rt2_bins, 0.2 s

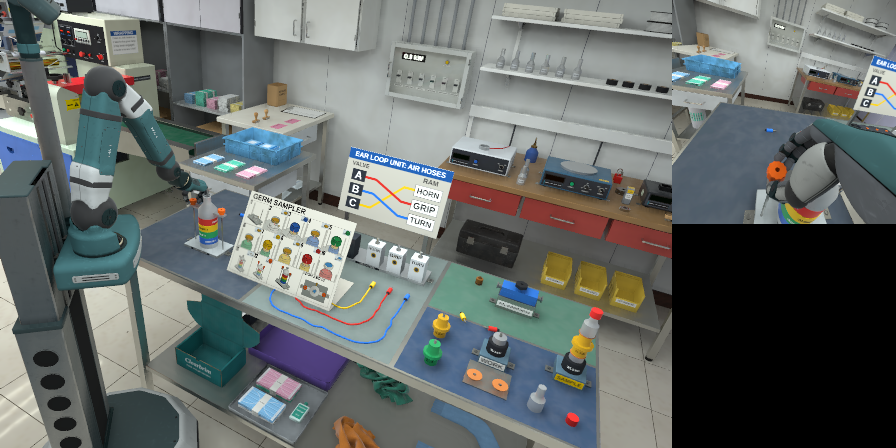R 318 368 1034, -15 42 -90, 94 35 0, 24, tips 13 26 124, 23 67 126, 6 64 124. Base. Camera 335 -1233 1786, 29 83 -47, 95 -29 9

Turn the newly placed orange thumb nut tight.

0 128 129 128 103 119 156 164 128 127 128 128 130 128 128 130 128 128 128 128
